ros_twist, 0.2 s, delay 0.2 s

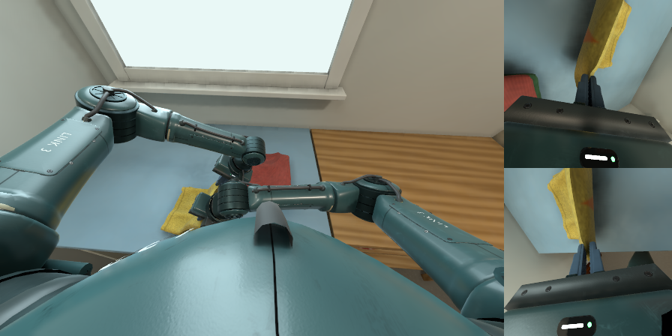R 281 166 132, 10 52 -85, -11 -84 -53, 8. L 412 145 124, 2 55 -83, 11 83 55, 3. Base. Head 5 52. Camera 104 7 616, 61 5 -79, 9 -100 0

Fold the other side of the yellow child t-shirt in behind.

right_twist: {linear: {x: 0.000, y: 0.018, z: 0.077}, angular: {x: -0.21, y: 0.06, z: 0.04}}
right_gripper: {position: 0.008}
left_twist: {linear: {x: 0.002, y: 0.019, z: 0.064}, angular: {x: -0.18, y: 0.02, z: -0.01}}
left_gripper: {position: 0.000}
cmd_vel: {linear: {x: 0.000, y: 0.000}, angular: {z: 0.00}}
head: {pan: 0.00, tilt: 0.00}
